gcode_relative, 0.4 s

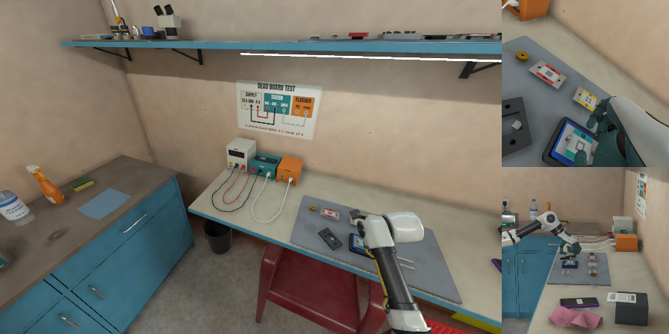R 517 -391 57, 1 4 -100, 92 -40 -1, 21, tips 17 22 108, 17 72 110, 6 43 74, -10 40 66, -21 39 59. Base. Camera 83 -2 653, 82 4 -56, 4 -100 0

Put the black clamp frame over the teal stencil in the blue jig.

G91 G1 X14.8 Y62.1 Z1.7 A-4.2 B-4.9 C-23.6 S34.4
M100 (index) -0.8 3.2 -0.7
